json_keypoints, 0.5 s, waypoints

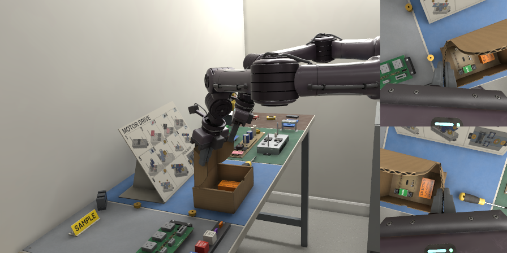R 625 -109 176, 37 11 -92, 33 -94 2, 2. L 631 122 177, 35 -13 -93, -41 -91 -3, 2. Base. Camera 151 1111 616, 44 -85 -28, -89 -44 -8
{"right": {"points": [581.1, -121.7, 287.3, 621.7, -98.7, 176.2, 628.9, -119.3, 176.7]}, "left": {"points": [588.7, 137.9, 288.4, 626.1, 112.2, 176.8, 635.0, 132.1, 177.3]}, "base": [0.0, 0.0, 0.000]}

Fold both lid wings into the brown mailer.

{"right": {"points": [531.4, -94.7, 259.3, 600.4, -83.1, 161.3, 601.2, -103.4, 161.6]}, "left": {"points": [549.2, 110.9, 270.2, 609.2, 96.5, 166.8, 611.5, 116.7, 167.3]}, "base": [0.2, 0.1, 0.000]}
